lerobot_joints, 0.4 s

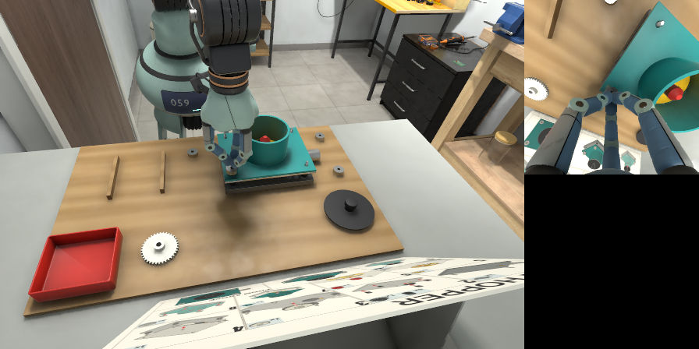R joints -13 28 95 -2 49 -82, 499 116 94, 1 0 -100, -10 99 0, 0, tips 0 -6 147, 5 5 147, -7 4 147. Torso joints 273. Base. Camera 915 94 470, -69 14 -71, 15 99 5
{"j1.pos": -12.9, "j2.pos": 27.7, "j3.pos": 94.8, "j4.pos": -2.4, "j5.pos": 49.3, "j6.pos": -81.6, "grip.pos": 0, "thumb_x.pos": 0.0, "thumb_y.pos": -6.0, "thumb_z.pos": 147.2, "index_x.pos": 4.6, "index_y.pos": 4.8, "index_z.pos": 147.3, "middle_x.pos": -7.5, "middle_y.pos": 3.5, "middle_z.pos": 147.1, "t1.pos": 272.6, "forward.pos": 0.0, "left.pos": 0.0, "turn_left.pos": 0.0}

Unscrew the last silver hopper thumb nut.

{"j1.pos": -12.7, "j2.pos": 28.2, "j3.pos": 94.7, "j4.pos": -1.8, "j5.pos": 49.1, "j6.pos": -26.7, "grip.pos": 0, "thumb_x.pos": 0.0, "thumb_y.pos": -2.2, "thumb_z.pos": 144.4, "index_x.pos": -0.2, "index_y.pos": -0.1, "index_z.pos": 143.6, "middle_x.pos": -1.6, "middle_y.pos": 1.6, "middle_z.pos": 144.2, "t1.pos": 272.6, "forward.pos": 0.0, "left.pos": 0.0, "turn_left.pos": 0.0}
